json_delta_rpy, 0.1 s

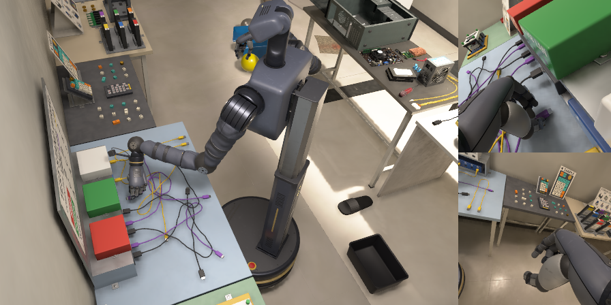R 367 -398 294, -9 18 -98, 90 43 0, 16, tips 15 25 125, 15 69 126, 7 43 74, -10 40 66, -22 39 60. L 443 444 34, 13 21 -97, 74 -67 -4, 13, tips 15 -27 124, 15 -66 125, 5 -45 116, -10 -41 66, -21 -39 59. Base. Camera -358 1142 1423, 30 -60 -74, -87 -49 5

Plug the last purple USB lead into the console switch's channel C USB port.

{"right": {"grip": 0.16}, "left": {"grip": 0.13}}
